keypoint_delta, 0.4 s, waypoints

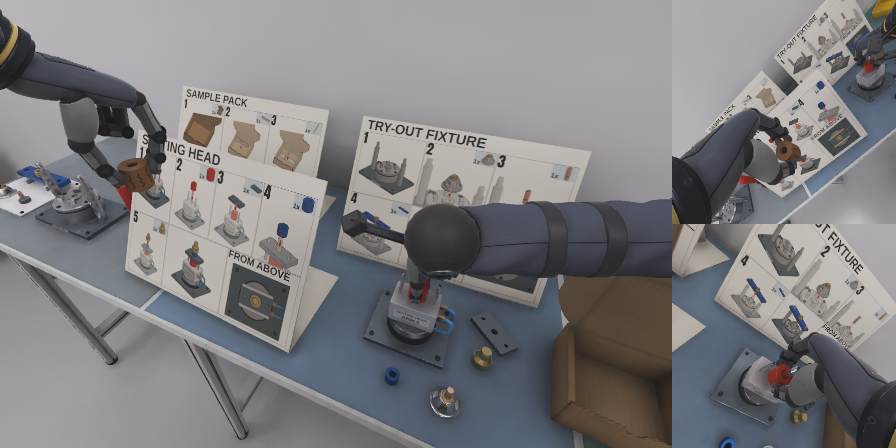R 135 418 344, 0 100 0, 40 0 91, 25, tips 14 26 124, 23 65 125, 6 67 125, -10 43 56, -22 41 51. L -243 200 346, 0 100 0, -56 0 -83, 25, tips 15 -25 124, 24 -65 125, 6 -66 125, -10 -43 56, -22 -42 51. Base. Camera 532, 0 64 77, 100 0 0

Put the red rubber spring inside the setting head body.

R500505500506500514494500487t502512497i499494498m499495498r500500500l501500501 L500500500508499512492499489t501488497i498507498m500505498r500500500l500500500 B500500500
